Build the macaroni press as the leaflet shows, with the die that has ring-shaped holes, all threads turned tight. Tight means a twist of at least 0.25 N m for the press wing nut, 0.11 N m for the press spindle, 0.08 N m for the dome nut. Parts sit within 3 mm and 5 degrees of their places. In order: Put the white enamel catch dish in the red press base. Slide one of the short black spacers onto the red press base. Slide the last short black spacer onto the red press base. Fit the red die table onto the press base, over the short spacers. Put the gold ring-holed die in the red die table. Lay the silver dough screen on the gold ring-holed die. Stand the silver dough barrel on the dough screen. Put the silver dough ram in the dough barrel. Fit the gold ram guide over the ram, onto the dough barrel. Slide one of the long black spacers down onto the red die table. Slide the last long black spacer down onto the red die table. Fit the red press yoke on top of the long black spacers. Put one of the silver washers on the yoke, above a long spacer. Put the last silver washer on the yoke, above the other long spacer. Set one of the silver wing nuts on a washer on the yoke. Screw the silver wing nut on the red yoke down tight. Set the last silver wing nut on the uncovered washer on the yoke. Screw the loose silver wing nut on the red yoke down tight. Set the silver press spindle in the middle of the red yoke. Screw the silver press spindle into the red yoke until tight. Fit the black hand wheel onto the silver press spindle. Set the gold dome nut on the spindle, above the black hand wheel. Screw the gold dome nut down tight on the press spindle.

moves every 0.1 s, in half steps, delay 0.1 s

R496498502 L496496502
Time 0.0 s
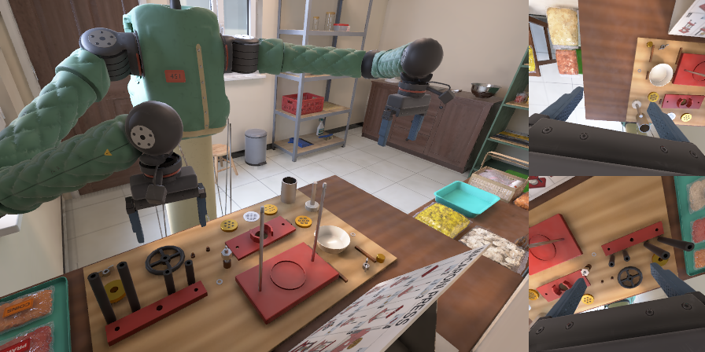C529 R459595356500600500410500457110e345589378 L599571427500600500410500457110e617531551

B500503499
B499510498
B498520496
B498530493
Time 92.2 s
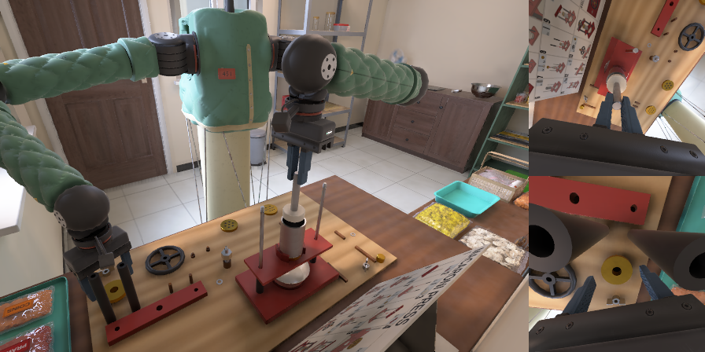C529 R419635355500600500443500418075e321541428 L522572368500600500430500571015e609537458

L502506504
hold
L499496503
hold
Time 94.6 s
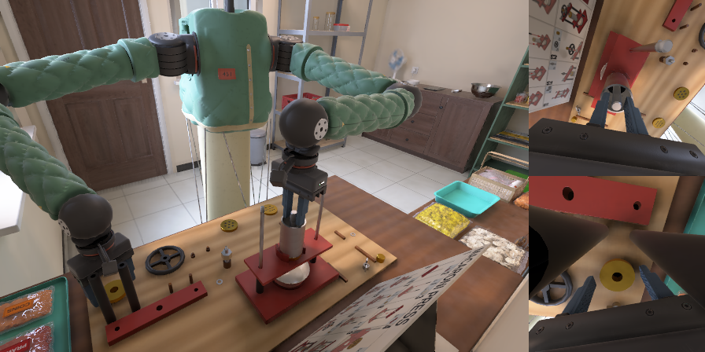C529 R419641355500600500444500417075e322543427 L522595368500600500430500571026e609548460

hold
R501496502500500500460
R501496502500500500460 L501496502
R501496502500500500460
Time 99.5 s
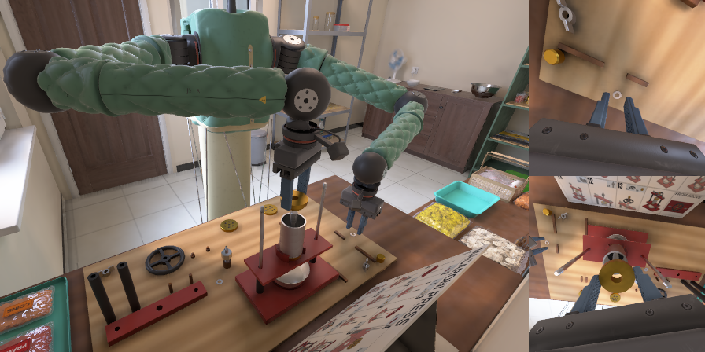C529 R522584367500600500442500418056e396528389 L578639412500600500429500570026e648564515

Re513502498
L498496501
hold
R498494501500502500500
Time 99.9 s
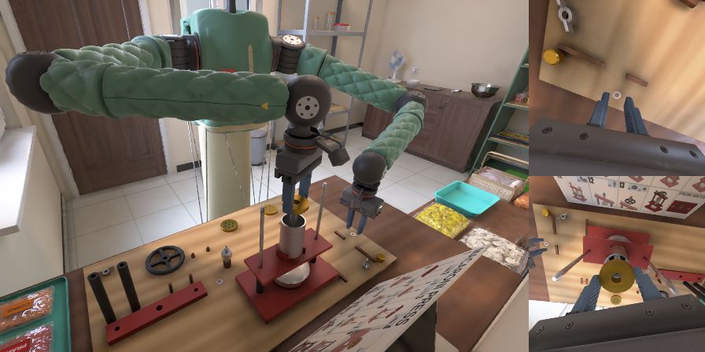C529 R522585368500600500442500418056e397527389 L578639412500600500429500570026e648564515

hold
L496498500
hold
L496496500
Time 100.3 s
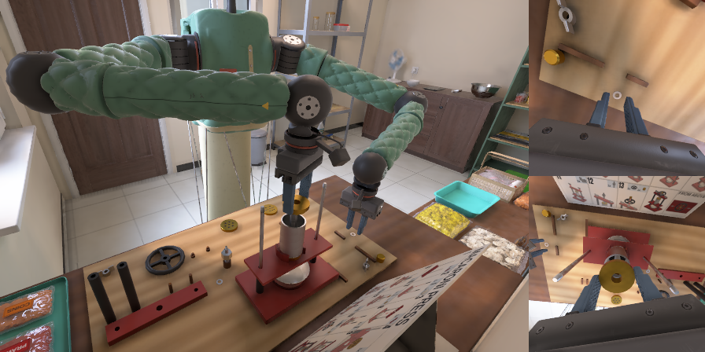C529 R522585368500600500441500419056e397527389 L577639412500600500429500570026e648564515

hold
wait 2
R497504504
R497512504
R497514504
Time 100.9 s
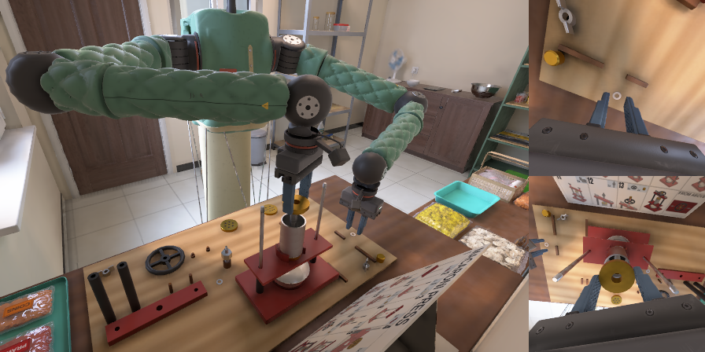C529 R522586368500600500441500419056e397528389 L577639411500600500429500570026e648564515

R496510502
hold
hold
R499496503
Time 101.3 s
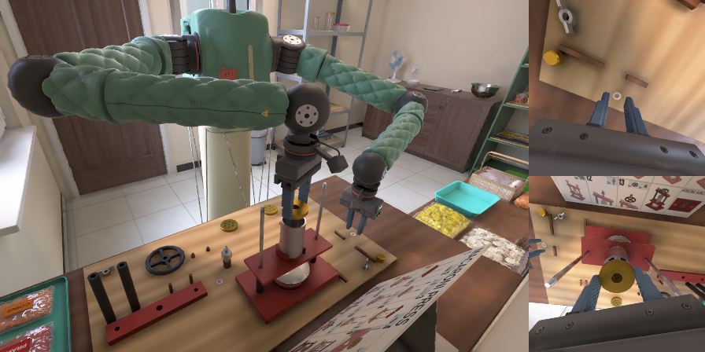C529 R522588368500600500441500419056e397529389 L577639411500600500429500570026e648564515

hold
hold
R496496502
R495496503
R492496502
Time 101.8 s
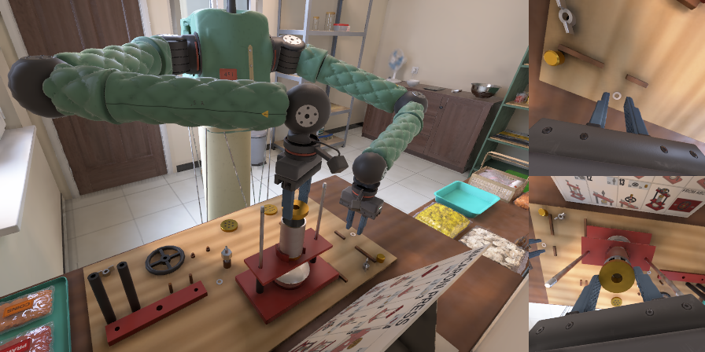C529 R522588368500600500441500419056e397529389 L577639411500600500429500570026e648564515

hold
hold
R498500501
R498512501
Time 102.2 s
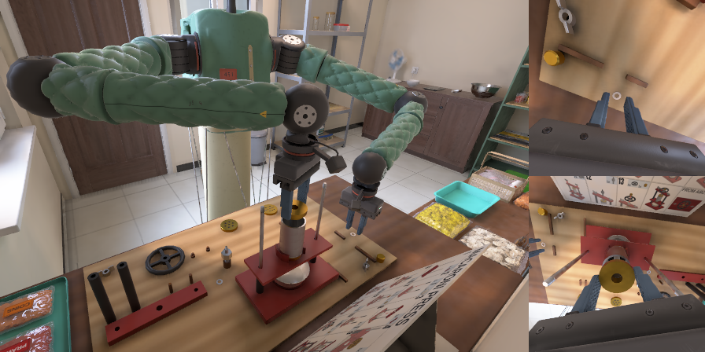C529 R522589368500600500441500419056e396529389 L577639411500600500429500570026e648564515

R498526501
R498528501
R496522502
R496510502
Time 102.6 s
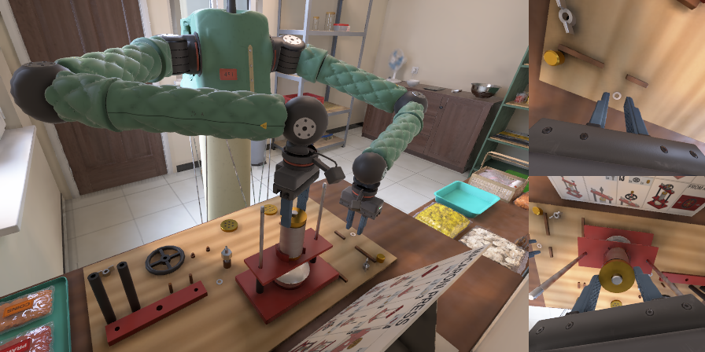C529 R522595368500600500441500419056e396533390 L577639411500600500429500570026e648564515

hold
hold
hold
R496500502500500500512
hold
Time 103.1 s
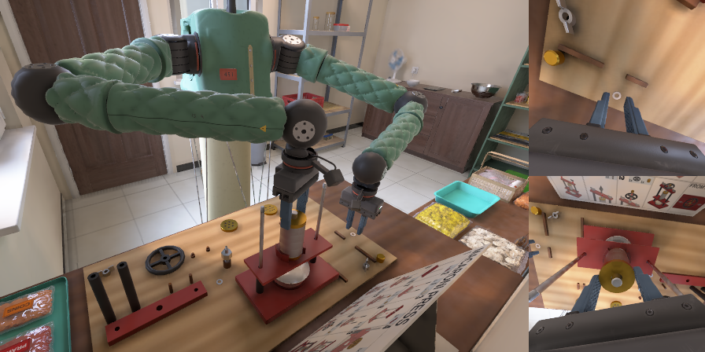C529 R522595368500600500441500419056e396533390 L577639411500600500429500570026e648564515

hold
hold
hold
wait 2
R498474501
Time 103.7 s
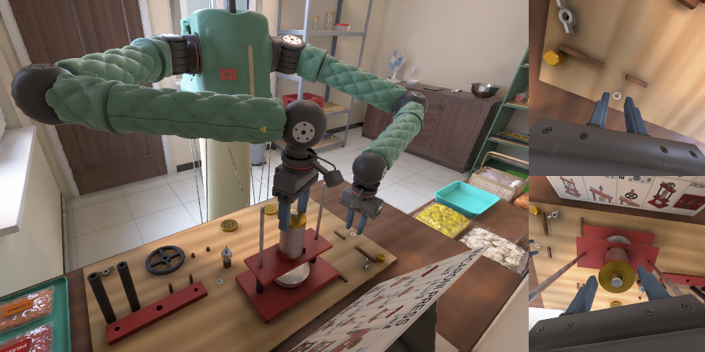C529 R521595368500600500441500419068e396533390 L577639411500600500429500570026e648564515

R498448501500500500497e508480498
R496424502500498500500e510464497
R494412501500494500500
R479410497500488500495
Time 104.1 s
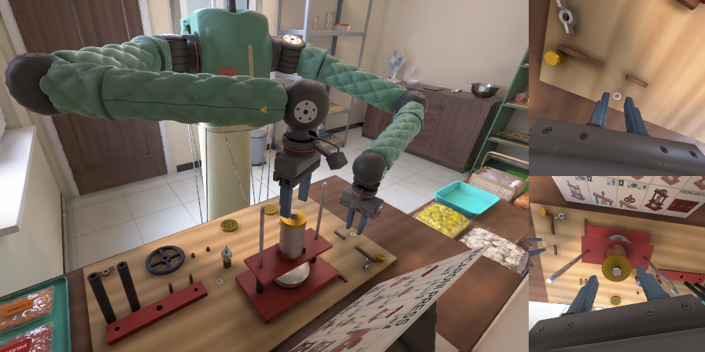C529 R521582368500600500443500418065e396526389 L577639412500600500429500570026e648564515

R457416490500484500490
R427448482500482500500
R406480477500482500496e429500514
R395500476500484500500e425504519
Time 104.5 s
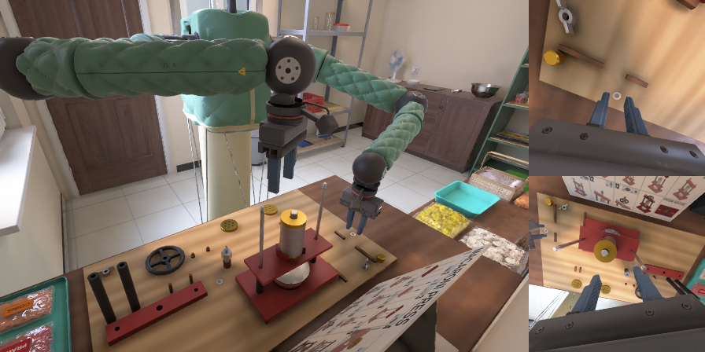C529 R508571364500600500454500411051e383522392 L577639411500600500429500570026e648564514

R397502477500484500496e426506521 Le493506490
R400510477501486502500e428518522 L499500503
R404512476501488502500e435510523
R408530480501490502500
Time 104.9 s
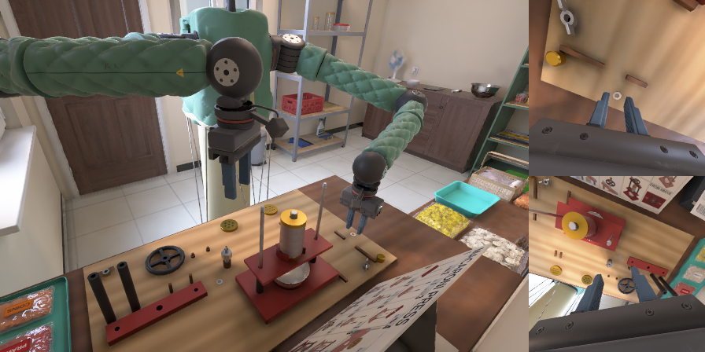C529 R487573359500600500463500407047e366522397 L577639411500600500429500570026e648564515

R415532481500492500497
R420534481500494500500
R422542482500494500500
R425544483e460518522
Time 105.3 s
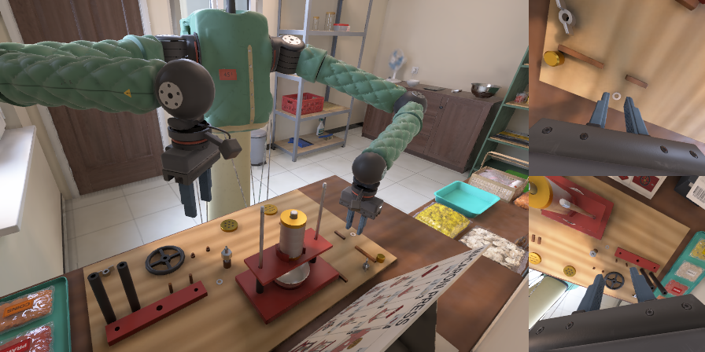C529 R470581355500600500468500405044e352527404 L577639411500600500429500570026e648564515

R425544483500496500497
R428542484498496501500
R426548485498496501500
R430540483500496500500
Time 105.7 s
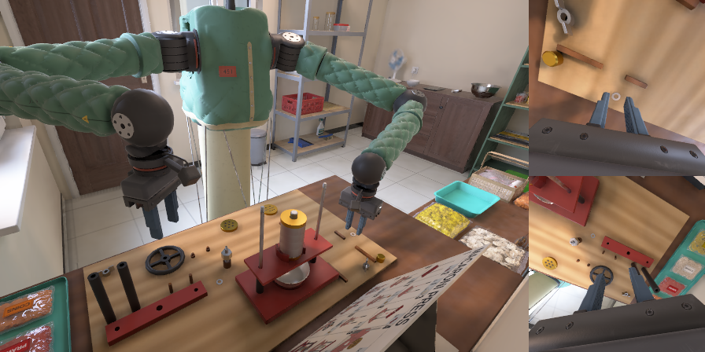C529 R454591351500600500471500404041e341530410 L577639411500600500429500570026e648563515

R425542483500496500500
R430542485500496500500
R433540486500496500497e477510516
R448530490
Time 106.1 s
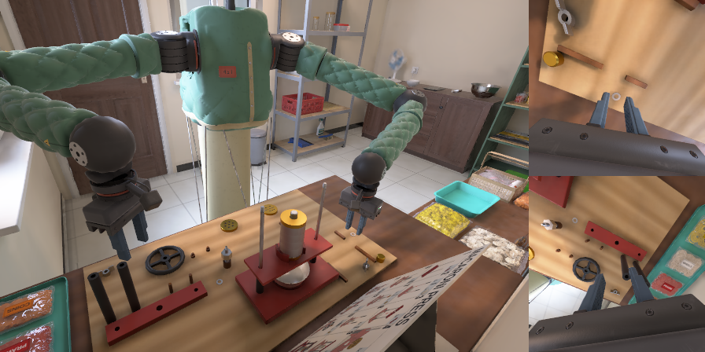C529 R439601347500600501474501403040e333532417 L577639411500600500429500570026e648564515

R463518492498498501500
R483504497
R495502503
hold
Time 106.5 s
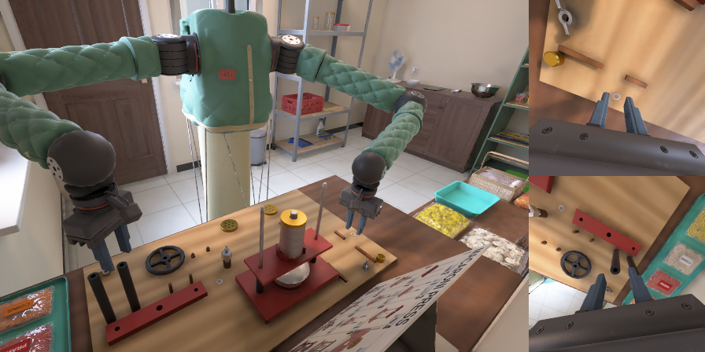C529 R433604346500600500475500403038e330533419 L577639411500600500429500570026e648565515

hold
R501496502
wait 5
R504494505
R506494504
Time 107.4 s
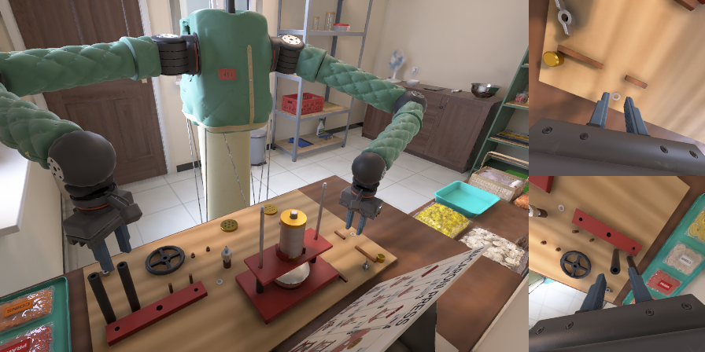C529 R434604346500600500475500403038e330533419 L577639411500600500429500570026e648565515

hold
hold
R501500502
R502514504
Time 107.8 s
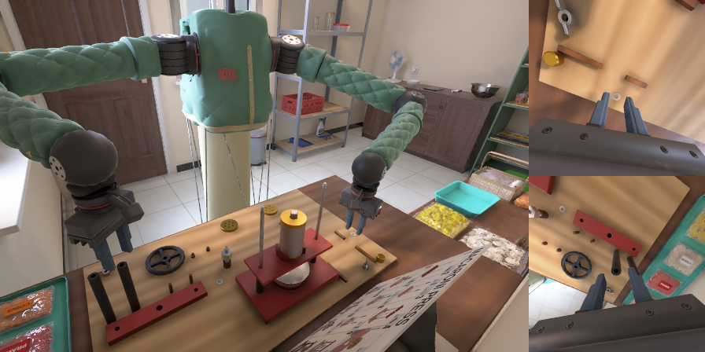C529 R434604346500600500475500403038e331533418 L577639411500600500429500570026e648565515

R504530505
R504542503
R502546504
R500538504
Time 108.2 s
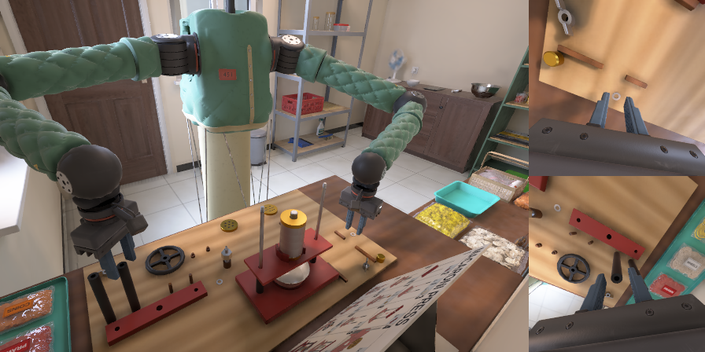C529 R434613346500600500475500403038e331536418 L577639411500600500429500570026e648565514

R502528504
R501514502
hold
hold
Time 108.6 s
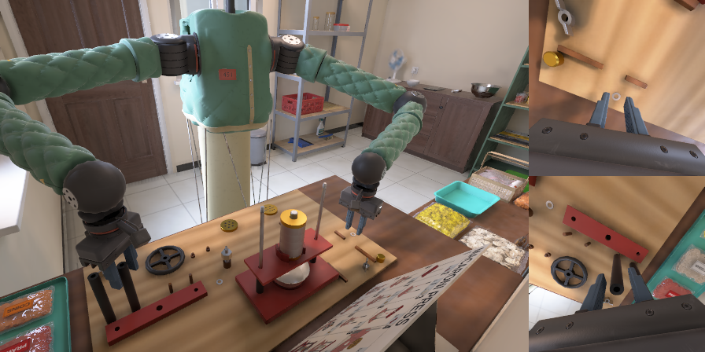C529 R434617346500600500475500403038e332538418 L577639411500600500429500570026e648565515

R502496504500500500462
hold
hold
hold
hold
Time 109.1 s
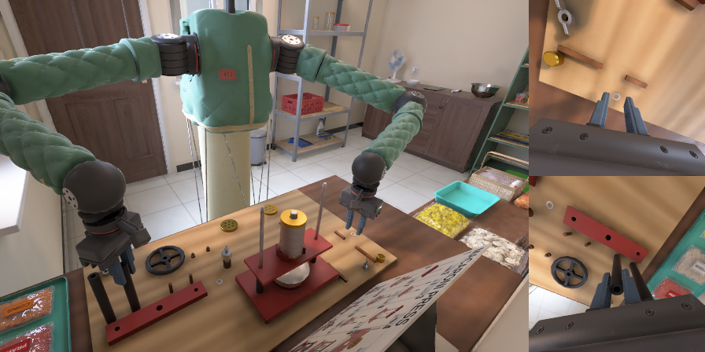C529 R434617346500600500475500403018e332538418 L577639411500600500429500570026e648565515

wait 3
R501472502e513488489
R504446503
R512424503
R524416504
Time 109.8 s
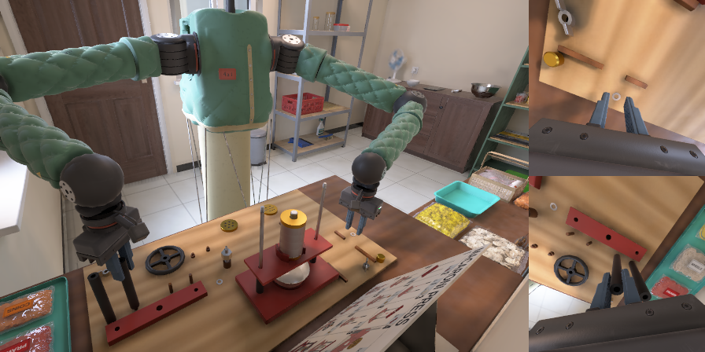C529 R435611346500600500475500403018e332534418 L577639411500600500429500570026e648564515

R546410502
R561410502
R569412504e556476459
R571414503e559470458
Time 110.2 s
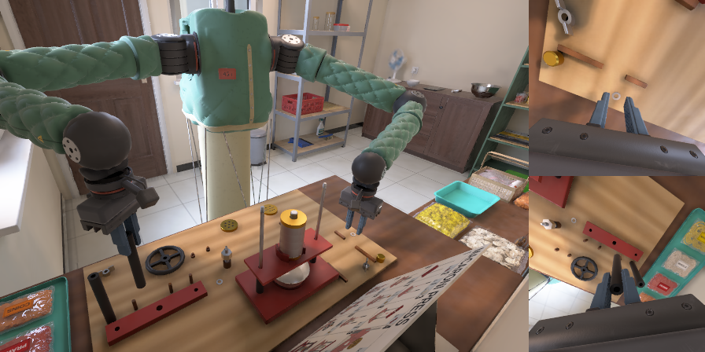C529 R445592346500600500475500403018e338529412 L577639411500600500429500570026e648564515

R568412503500502500500 Le495502489
R569410504e567478459
R571406503e569476460 Le493496490
R569414504e573476462
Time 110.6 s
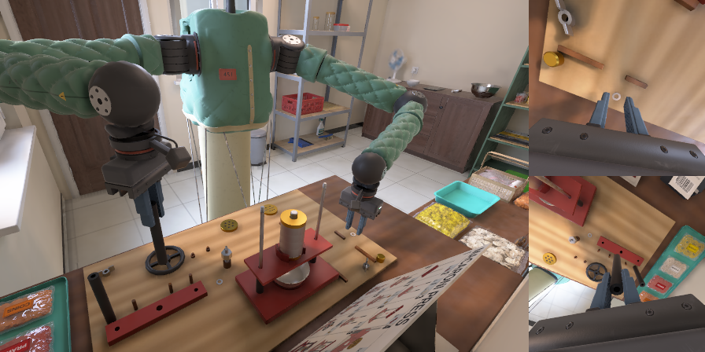C529 R459574346500600500474500403018e349523406 L577639411500600500429500570026e648563514

R570412502e574470464 Le496508491
R571410503e575468466
R571410503
R568416507
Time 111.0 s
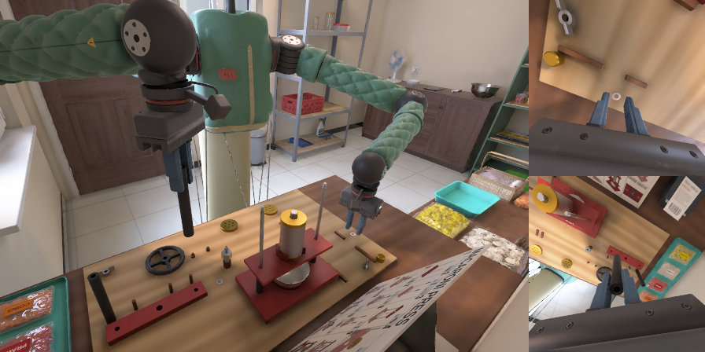C529 R474556346500600500474500403018e362515400 L577639411500600500429500570026e648564514

R571416510
R576420514
R583436524e586468476
R587446538e585470479
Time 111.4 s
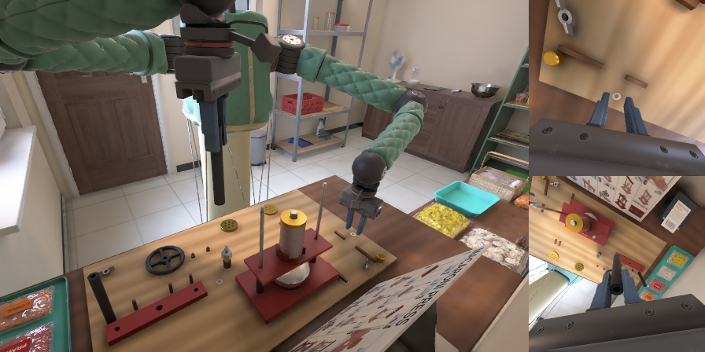C529 R490540348500600500474500403018e377507395 L577639411500600500429500570026e648564514

R588466548500502500500e580484481
R590480556e581494483
R585490561e582496485
R588494566e582498487
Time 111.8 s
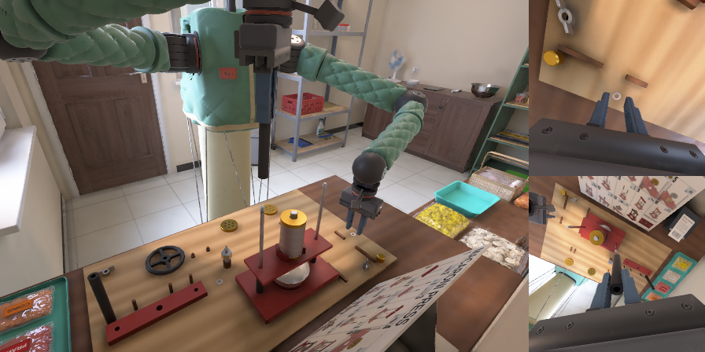C529 R509534357500600500473500404018e391503392 L577639411500600500429500570026e648564514

R589496568e583498488
R585498565499500498500e584500490
R586498567e588500493
R578500560e582502496
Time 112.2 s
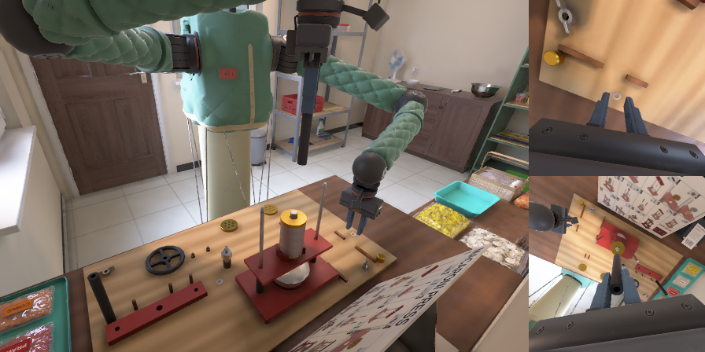C529 R528534371500600500473500404018e407501390 L577639411500600500429500570026e648564514

R558512545
R535522530
R511518514
hold
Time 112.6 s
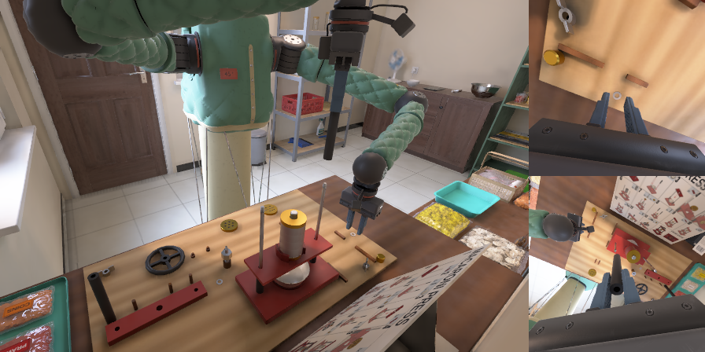C529 R540538379500600500473500404018e414503390 L577639411500600500429500570026e648564514

R496496502
hold
hold
hold
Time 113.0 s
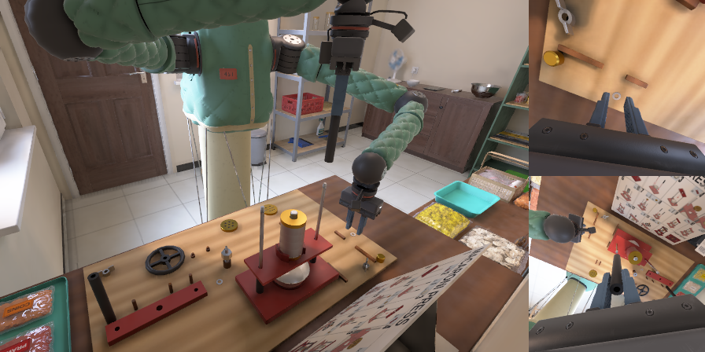C529 R540538380500600500473500404018e415503390 L577639411500600500429500570026e648564514

R496496500
R493498499
hold
R495496503
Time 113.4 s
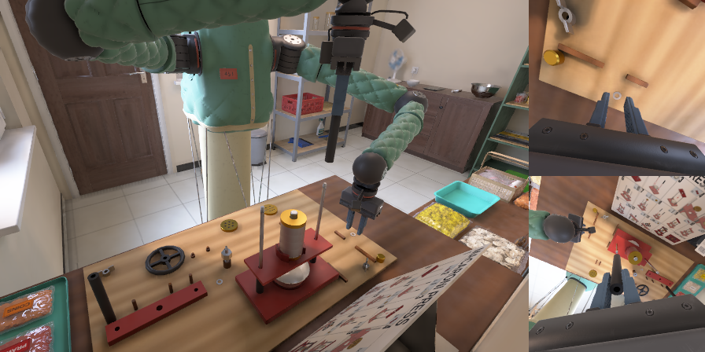C529 R539538379500600500473500404018e414503390 L577639411500600500429500570026e648564514

hold
hold
R497516504
R497536504
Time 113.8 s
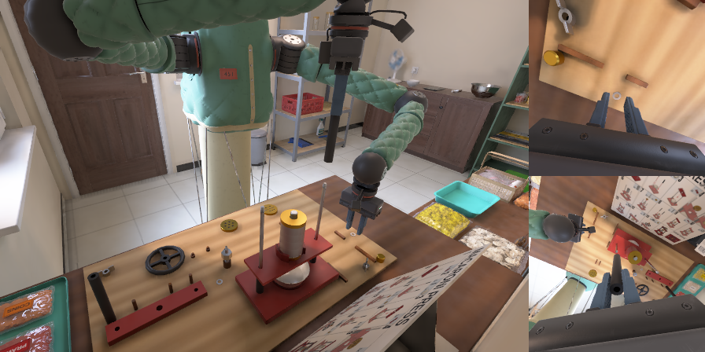C529 R539538379500600500473500404018e414503390 L577639411500600500429500570026e648564514

R498548501
R498548501e509528496
R496540502
R497530504
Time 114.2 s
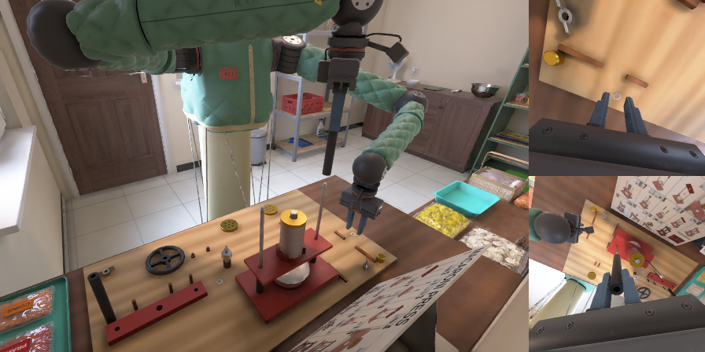C529 R539548379500600500473500404018e413508389 L577639411500600500429500570026e648563514

R497524504
R497520504
R496516502
R496514502
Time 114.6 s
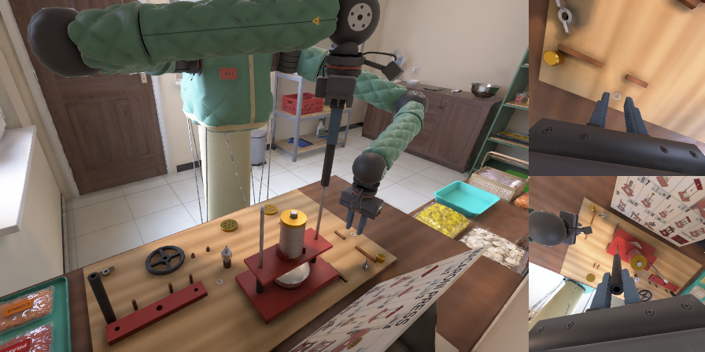C529 R539554380500600500473500404018e413511389 L577639412500600500429500570026e648563514

R496508502
hold
hold
hold
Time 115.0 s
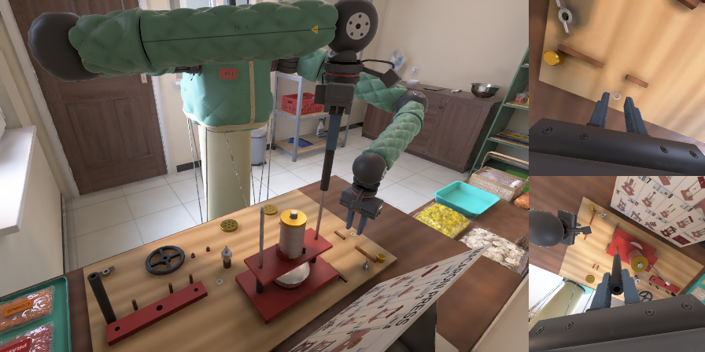C529 R539556380500600500473500404018e413512389 L577639411500600500429500570026e648563514

R496522502
R496550502
R496576502e512544497
R498584501e510544497
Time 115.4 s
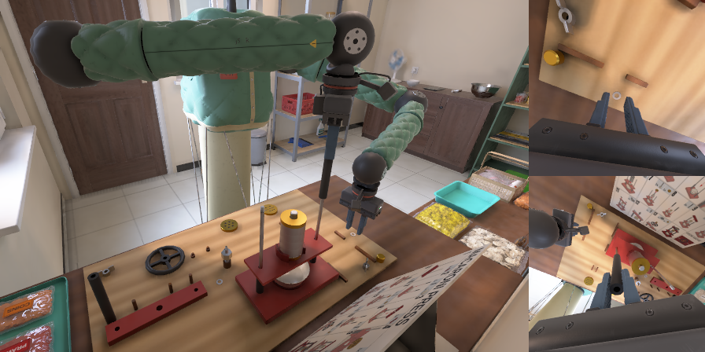C529 R539565380500600499473499404018e413516388 L577639411500600500429500570026e648564514

R496590502
R496588502
R496584502
R497576504
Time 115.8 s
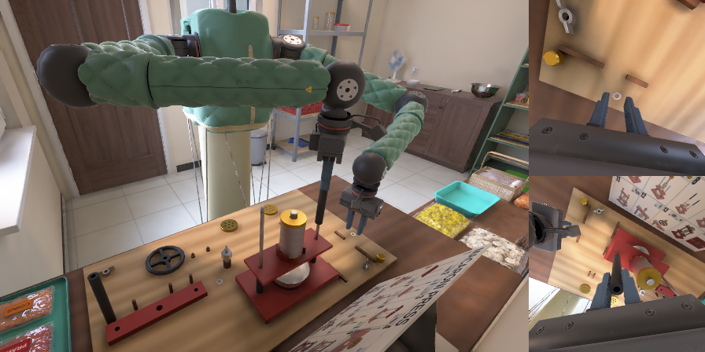C529 R539585380500600500473500404018e413526388 L577639411500600500429500570026e648564514

R497554504500500500500e513530500
R497534504e512522501
R497512504e512518501
R496502502e513510500
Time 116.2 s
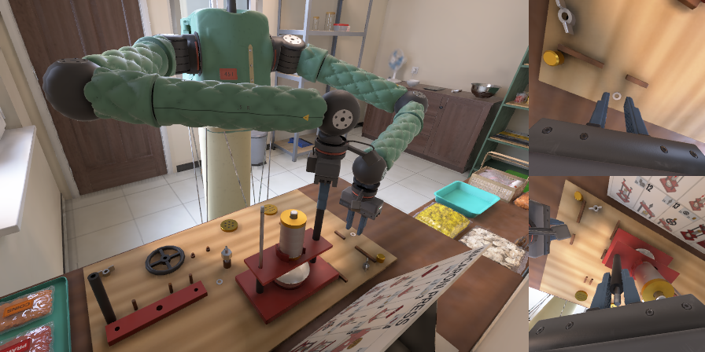C529 R539593380500600500473500404018e413530388 L577639411500600500429500570026e648563514

hold
hold
R497500504500500500511
hold
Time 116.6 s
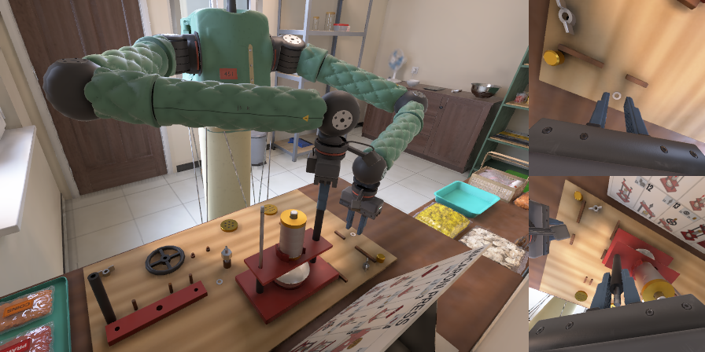C529 R539593380500600500473500404018e413530388 L577639411500600500429500570026e648564514

hold
hold
hold
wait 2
R497472499
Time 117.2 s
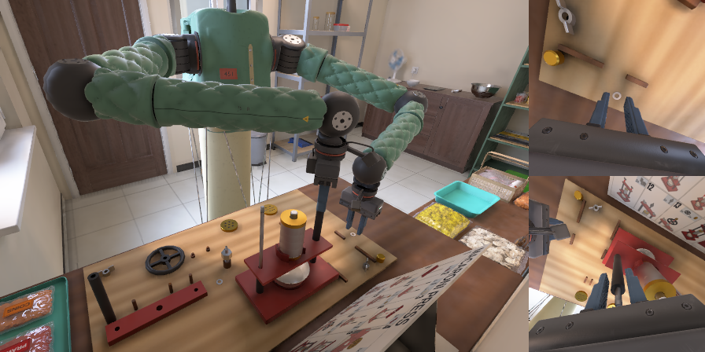C529 R539594380500600500473500404029e413530388 L577639411500600500429500570026e648564514

R497446499
R496426502
R497418504
R498414501e513466500
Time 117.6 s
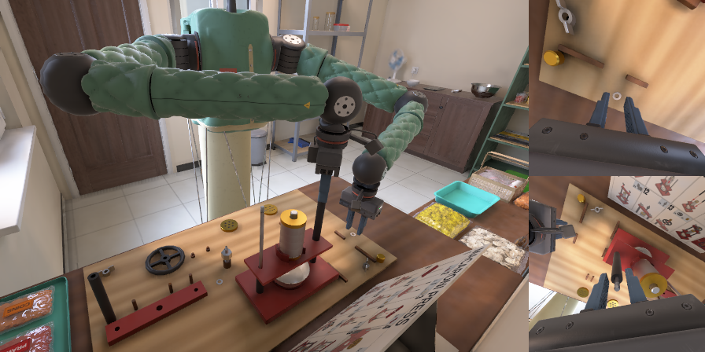C529 R539583380500600500473500404029e413524388 L577639411500600500429500570026e648564514

R496420500e512462501
R483432497
R464450491500500500503
R436470478
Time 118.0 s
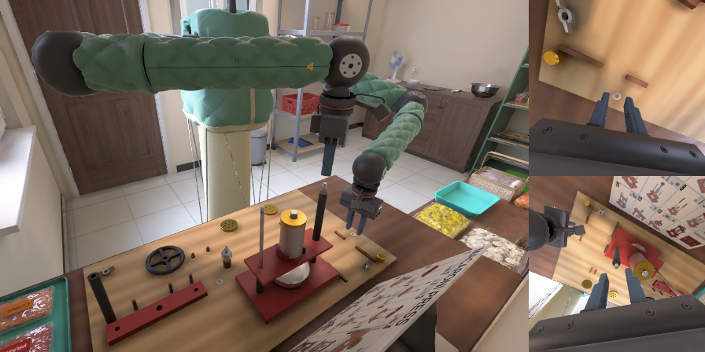C529 R537568379500600500473500404029e410517388 L577639412500600500429500570026e648564514

R407488469500500500504
R394498465e415510508
R391498464500498500500e417504512
R397498466
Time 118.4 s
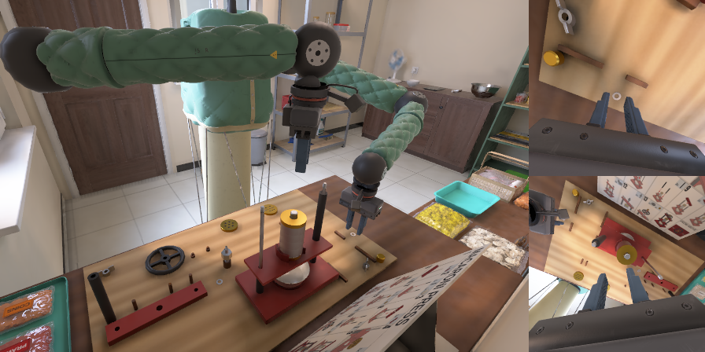C529 R519565372500600500473500404033e390517391 L577639411500600500429500570026e648563514

R399502467
R401506466
R404514467501500502503e434514519
R407520469e434516521
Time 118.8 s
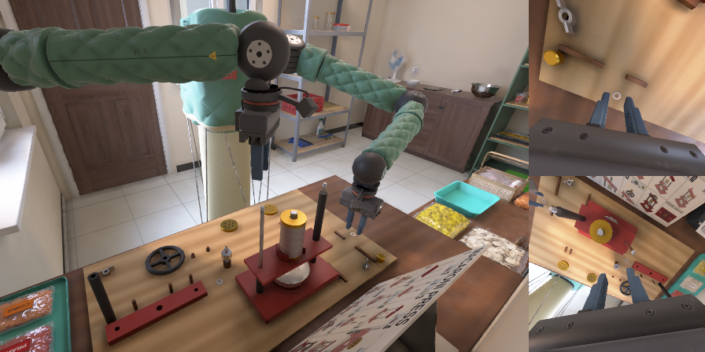C529 R498567365500600500474500403033e372519395 L577639411500600500429500570026e648564515

R410524470500500500500e440516523
R415532472e445520520
R417536471e448526521
R425534474e456520519 Le493500490
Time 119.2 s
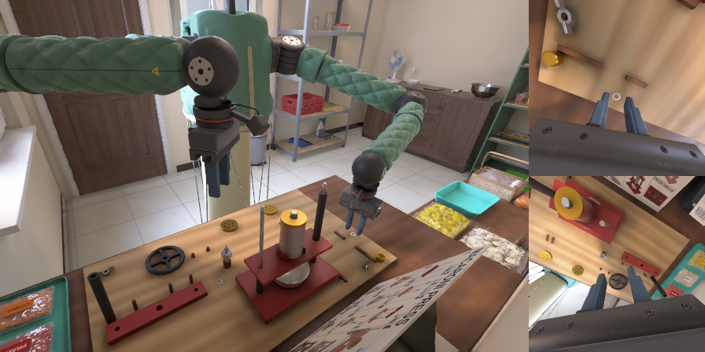C529 R479573358500600500474500403036e358522401 L577639411500600500429500570026e648563514

R424546477e459524520
R423542475e459522520
R425534474
R422540476
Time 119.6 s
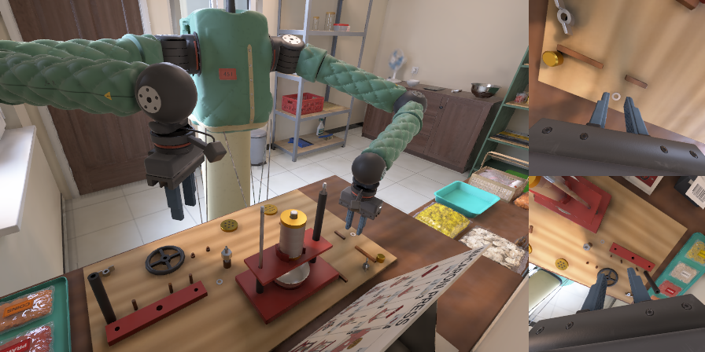C529 R463582352500600500474500403036e346526407 L577639411500600500429500570026e648564514

R424540477
R423540475
R425540474500498500503
R423540475e472514520
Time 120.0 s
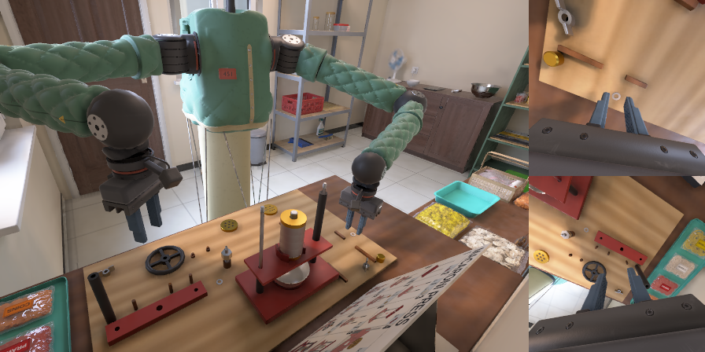C529 R446591347500600500474500403036e337530414 L577639411500600500429500570026e648564514

R426538476e476510519
R426538476e479512517
R429536477e486510511
R445528482e492508506
